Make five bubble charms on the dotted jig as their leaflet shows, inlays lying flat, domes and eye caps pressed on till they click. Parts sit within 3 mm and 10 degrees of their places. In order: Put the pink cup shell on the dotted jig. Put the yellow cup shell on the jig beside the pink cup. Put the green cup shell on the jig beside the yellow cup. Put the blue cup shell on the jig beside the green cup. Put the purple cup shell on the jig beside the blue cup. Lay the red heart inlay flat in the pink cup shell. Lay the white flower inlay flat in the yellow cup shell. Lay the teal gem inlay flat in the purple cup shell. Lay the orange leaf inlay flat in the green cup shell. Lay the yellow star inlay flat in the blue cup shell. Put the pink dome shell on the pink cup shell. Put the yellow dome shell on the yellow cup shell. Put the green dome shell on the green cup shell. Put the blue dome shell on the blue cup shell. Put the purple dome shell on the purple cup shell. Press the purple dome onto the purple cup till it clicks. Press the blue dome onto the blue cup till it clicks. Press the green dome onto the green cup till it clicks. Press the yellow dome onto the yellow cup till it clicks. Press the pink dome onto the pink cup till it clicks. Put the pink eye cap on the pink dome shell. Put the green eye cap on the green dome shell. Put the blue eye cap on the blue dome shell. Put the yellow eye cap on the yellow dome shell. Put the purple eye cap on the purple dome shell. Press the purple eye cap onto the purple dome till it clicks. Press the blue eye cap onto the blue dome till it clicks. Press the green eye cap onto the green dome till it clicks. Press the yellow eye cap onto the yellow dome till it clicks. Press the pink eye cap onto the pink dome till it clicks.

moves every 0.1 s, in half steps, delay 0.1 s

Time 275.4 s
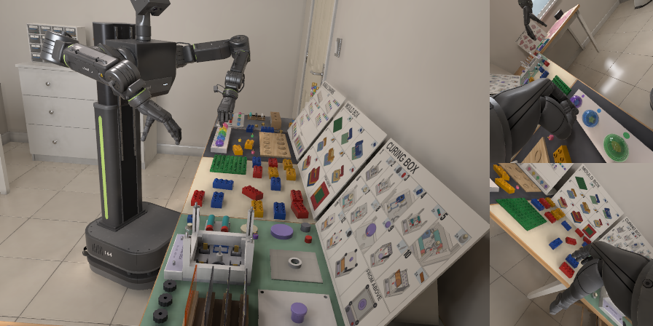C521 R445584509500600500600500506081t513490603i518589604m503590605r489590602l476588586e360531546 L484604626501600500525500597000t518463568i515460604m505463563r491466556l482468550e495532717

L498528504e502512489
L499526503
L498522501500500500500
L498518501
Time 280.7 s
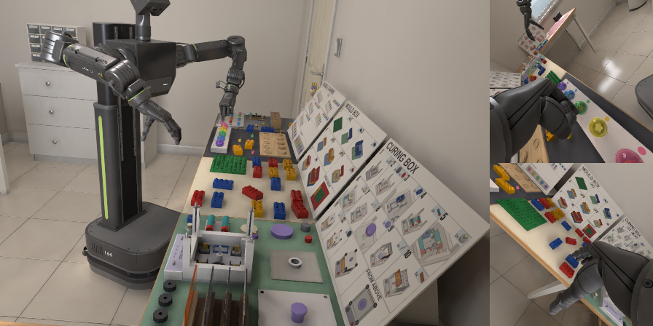C521 R444584509500600500600500506081t513490603i518589604m503590605r489590602l476588586e360531546 L484604653500600499525501597000t518463568i515460604m505463563r491466556l482468550e490534743

L500502529i500501500
Li500502500
L498502508i500501500
Li500499500
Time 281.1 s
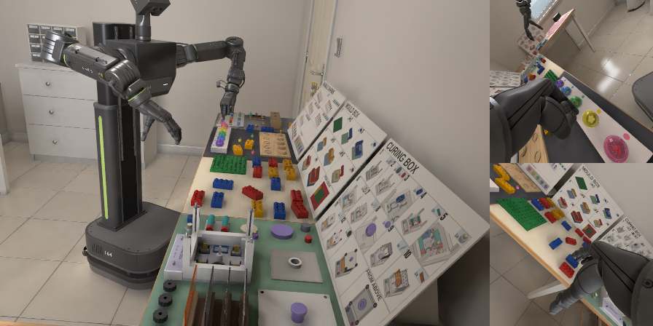C521 R444584509500600500600500506081t513490603i518589604m503590605r489590602l476588586e360531546 L484604657500600499525501597000t518463568i515461604m505463563r491466556l482468550e488535749

hold
hold
Li500499501
Li500499500
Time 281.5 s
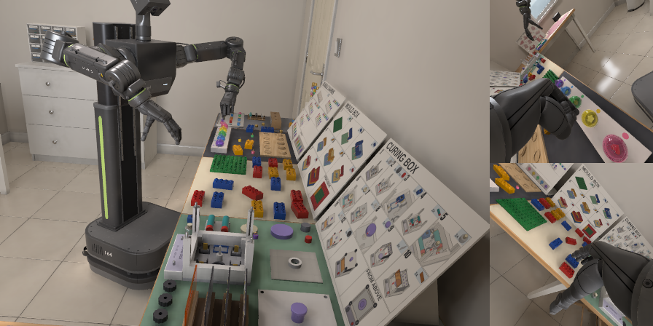C521 R445584509500600500600500506081t513490603i518589604m503590605r489590602l476588586e360531546 L484604657500600500525500597000t518463568i515462604m505463563r491466556l482468550e487536749

Li500499500
Li500499501
hold
hold
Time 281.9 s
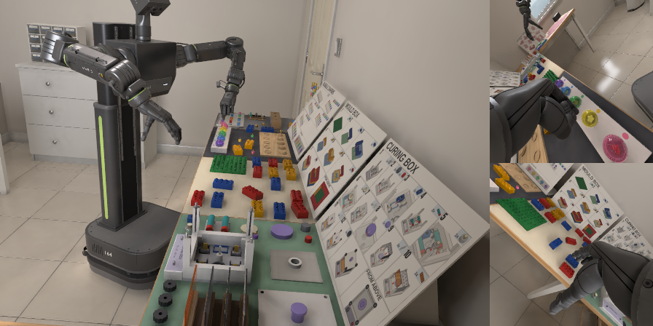C521 R445584509500600500600500506081t513490603i518589604m503590605r489590602l476588586e360531546 L484604657500600500525500597000t518463568i515460605m505463563r491466556l482468550e487536749

L499508503
L499516503
L499524503
L499526503502498499500e506518494
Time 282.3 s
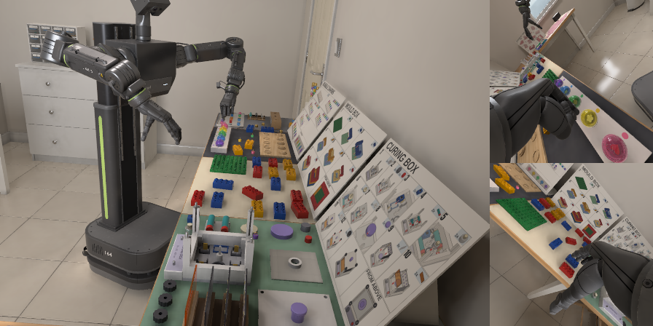C521 R444584509500600500600500506081t513490603i518589604m503590605r489590602l476588586e360531546 L484606657500600500525500597000t518463568i515461604m505463563r491466556l482468550e488536749

L501522502
L500518500
L498516501500500500500
L498516501
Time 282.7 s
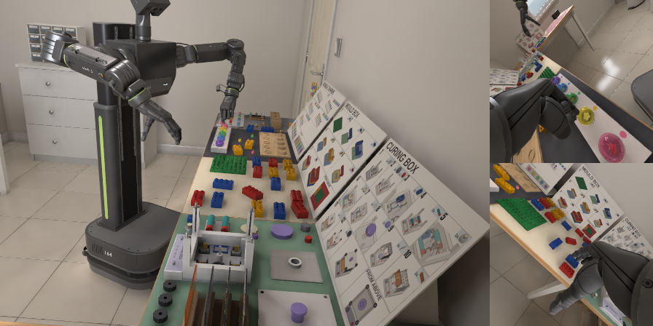C521 R445584509500600500600500506081t513490603i518589604m503590605r489590602l476588586e360531546 L484609657500600500524500597000t518463568i515461604m505463563r491466556l482468550e488538748

L498516501
L499514503
L499516503i499498501
L501518504i499496501
